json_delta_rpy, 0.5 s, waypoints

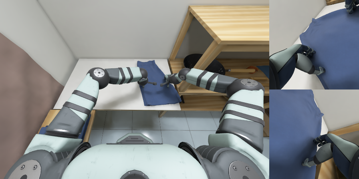R 584 -273 15, 3 -17 -98, 100 5 2, 71, tips 12 -2 104, 18 81 105, 3 81 105, -11 81 102. L 573 -73 18, 2 -8 -100, -100 -3 -2, 58, tips 13 -6 105, 17 -76 106, 3 -77 105, -10 -74 102. Base. Head 0 57. Camera 124 -2 627, 54 0 -84, 0 -100 0

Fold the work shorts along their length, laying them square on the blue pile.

{"right": {"position": {"x": -0.4, "y": 0.3, "z": -3.7}, "rotation": {"roll": -0.1, "pitch": 0.1, "yaw": 0.1}, "grip": 0.73, "thumb": {"thumb_x": 1.2, "thumb_y": 11.5, "thumb_z": 0.7}, "index": {"index_x": -0.2, "index_y": -5.7, "index_z": 0.5}, "middle": {"middle_x": 0.0, "middle_y": -4.2, "middle_z": 0.0}, "ring": {"ring_x": 0.0, "ring_y": -5.2, "ring_z": 0.0}}, "left": {"position": {"x": -0.1, "y": 0.3, "z": -2.7}, "rotation": {"roll": -0.4, "pitch": 0.5, "yaw": 0.0}, "grip": 0.62, "thumb": {"thumb_x": 0.1, "thumb_y": -4.5, "thumb_z": -0.1}, "index": {"index_x": 0.0, "index_y": 4.5, "index_z": 0.1}, "middle": {"middle_x": 0.0, "middle_y": 3.4, "middle_z": -0.2}, "ring": {"ring_x": 0.2, "ring_y": 3.7, "ring_z": -0.1}}, "base": {"forward": 0.1, "left": -0.1, "turn_left": 0.0}, "head": {"pan": 0.2, "tilt": 0.0}}
